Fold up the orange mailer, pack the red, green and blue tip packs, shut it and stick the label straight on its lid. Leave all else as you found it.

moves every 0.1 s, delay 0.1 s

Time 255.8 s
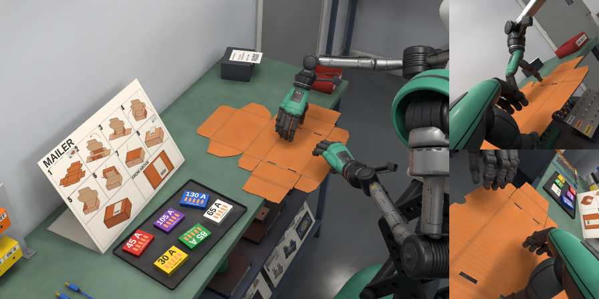C540 R556781608497600502451500413084t515497624i521596626m504596626r487597622l472597606e648726618 L578778567475579556534561429045t515483625i521423625m504423625r488423622l472421609e609736441

L505507498503505502500
hold
hold
hold
L500499500
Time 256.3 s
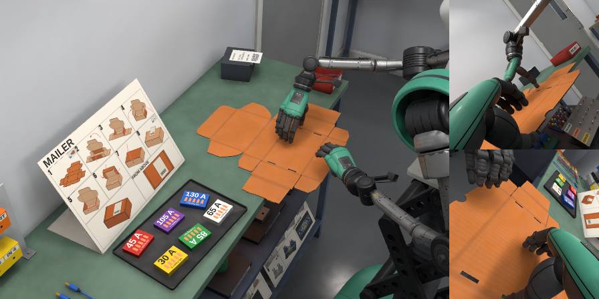C540 R556782608497600502451500413084t515497624i521596626m504596626r487597622l472597606e648726618 L580781567476575562526567430045t515483625i521423625m504423625r488423622l472421609e627737445

hold
L502498500
hold
hold
hold
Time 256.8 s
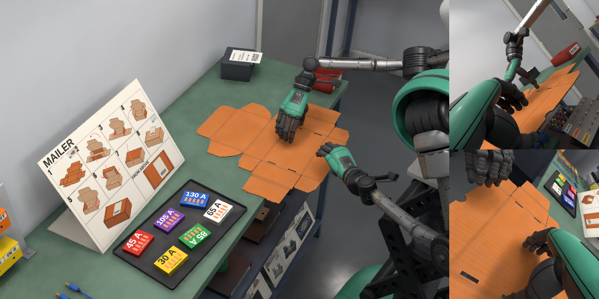C540 R556782608497600502451500413084t515497624i521596626m504596626r487597622l472597606e648726618 L581780567476574562526567430045t515483625i521423625m504423625r488423622l472421609e627737444

R500505500 L499506501501501500500
R500509500 L498512502502502501500
R500511500 L498515503503502501500
R501510500 L496512503503502501500e511507517
R501510501m499501500 L489504506e486507503
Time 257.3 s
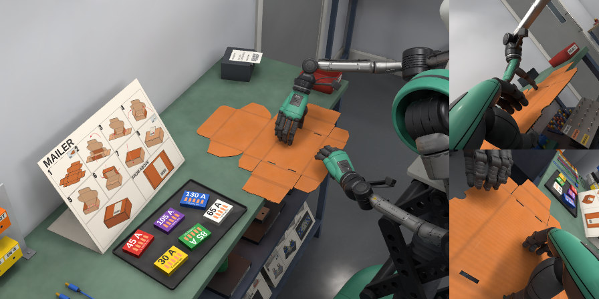C540 R556784608496600501451499413084t515497624i521596626m505596625r487597622l472597606e648726617 L580784567477572565524569432045t515483625i521423625m504423625r488423622l472421609e635739451

L482494509499500500500e464507492
R501509501 L482483510498499499500e446502482
Ri500500499 L485476509497497499500e426494475
Rt500501500m499502501 L486472508497496499500t498497499e411485478
L485473508496495499500t498493499e415482489
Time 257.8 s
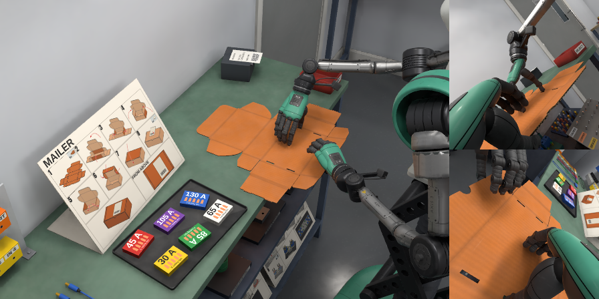C540 R556784608496600501451499413085t515496624i521597625m503595624r487597622l472597606e647726617 L574779571476574563525568431051t517489625i521423625m504423625r488423622l472421609e616740446

L481475510496495499500t498490499
Rt500502500m501502501 L480480512495495498500t498489500
L477485514495494498500t498489500
Ri500499501m502503502 L475490515495494498500t497488499
L473497516495494498500t497487499
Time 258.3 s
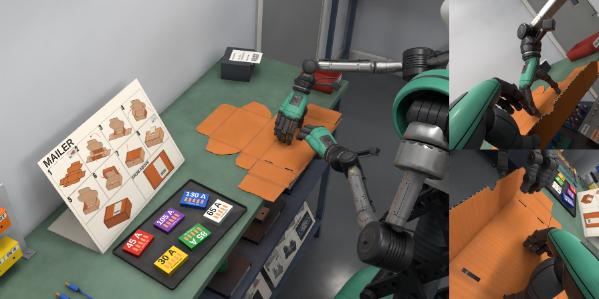C540 R556784608496600501451499413084t515497624i521597625m502596625r487597622l472597606e647726617 L565769575474579555534561429049t516487625i521423625m504423625r488423622l472421609e586734446

Rt499501501m503502502 L473503516495493498500
Rt499501501 L474510515494492497500t497488499
L478514514494492497500
Rm503502501 L485511509495495498500t497491498
Rt499500500m503501501 L494504504
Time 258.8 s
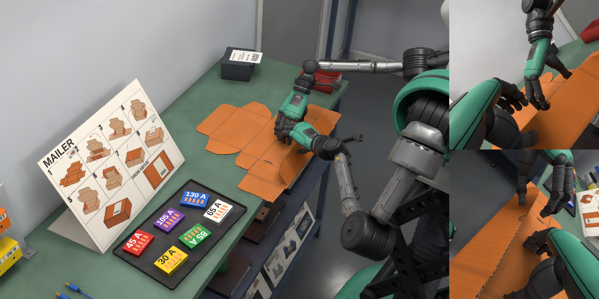C540 R556784608495600501450499413084t515498625i521596626m503597626r487597622l472597606e648726617 L554773582472585544546552428041t515480625i521423625m504423625r488423622l472421609e579737456

Rt499502500i500499500m502500500 L503494498497501498500e490494499
Rt500506501i500496501m501498500 L510487494495502497500t498497499e486489496
Rt500511501i500494501m501497500 L514484488494502496500t499499500e487486491
Rt500510501 L513483482493500496500t499501500e490485488
Rt500509501i500496500 L501480477491496494500t499502501
